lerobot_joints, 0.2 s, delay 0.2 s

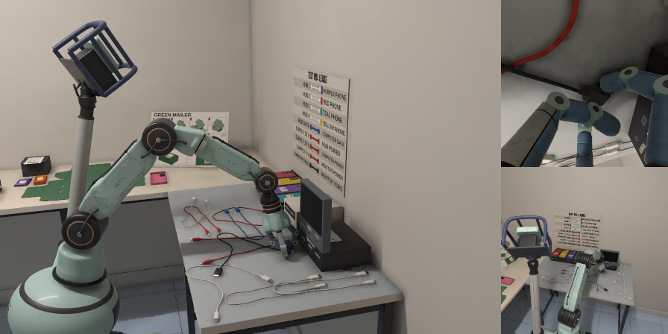R joints 11 24 85 -5 46 32, 581 -135 -3, 19 -15 -97, 76 -61 24, 39, tips 0 28 102, 23 14 132, -23 14 132. Torso joints 74. Base. Camera 171 -1407 710, 22 93 -30, 97 -24 -2
{"j1.pos": 10.8, "j2.pos": 23.8, "j3.pos": 85.1, "j4.pos": -5.3, "j5.pos": 45.9, "j6.pos": 31.5, "grip.pos": 27, "thumb_x.pos": 0.0, "thumb_y.pos": 28.1, "thumb_z.pos": 102.4, "index_x.pos": 23.3, "index_y.pos": 13.8, "index_z.pos": 131.9, "middle_x.pos": -22.9, "middle_y.pos": 13.5, "middle_z.pos": 131.7, "t1.pos": 73.8, "forward.pos": 0.0, "left.pos": 0.0, "turn_left.pos": 0.0}

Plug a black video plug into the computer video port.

{"j1.pos": 10.7, "j2.pos": 23.7, "j3.pos": 85.0, "j4.pos": -5.2, "j5.pos": 46.2, "j6.pos": 31.5, "grip.pos": 27, "thumb_x.pos": 0.0, "thumb_y.pos": 27.8, "thumb_z.pos": 101.6, "index_x.pos": 24.1, "index_y.pos": 14.2, "index_z.pos": 132.6, "middle_x.pos": -22.8, "middle_y.pos": 13.5, "middle_z.pos": 132.6, "t1.pos": 73.6, "forward.pos": -0.2, "left.pos": 0.0, "turn_left.pos": 0.0}
